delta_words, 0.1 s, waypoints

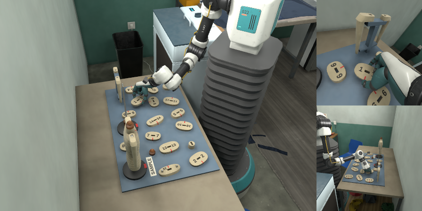R -106 939 1063, -24 94 -25, -72 0 69, 32, tips 15 14 124, 15 79 125, 6 43 71, -10 40 63, -21 39 57. Base. Camera 979, 0 68 73, 100 0 0

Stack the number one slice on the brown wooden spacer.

R left 4 up 64 near 23 ccw 8 close 14t501514498i502485498m500500496r500500496l500501498 B500500500
